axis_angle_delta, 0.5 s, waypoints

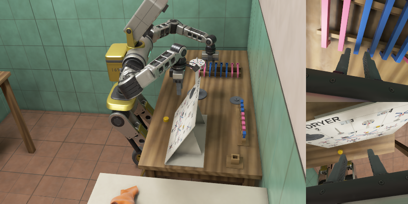R 304 -276 317, 0 0 -100, -3 -100 0, 46. L 453 372 70, 1 0 -100, 100 -5 1, 29. Base. Camera 437 -1565 1165, -17 80 -58, 99 15 -8

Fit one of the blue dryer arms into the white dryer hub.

left position: 0.0 -0.2 -2.6; rotation: 0.06 0.99 -0.10 0.3
base: 0.0 0.0 0.0
